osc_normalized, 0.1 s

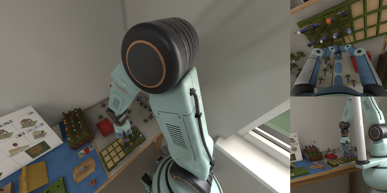R 321 85 81, 1 1 -100, 75 66 1, 6, tips 0 -10 146, 10 5 145, -11 6 147. Base. Head -41 46. Camera 35 158 698, 53 -46 -72, -65 -76 0

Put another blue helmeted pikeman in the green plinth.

[-0.001, 0.001, -0.006, 0.000, 0.000, 0.000, 1.00, -0.006, 0.005, -0.002, 0.009, -0.004, 0.004, 0.005, 0.004, -0.006, 0.000, 0.000, 0.000, 0.000, 0.000]
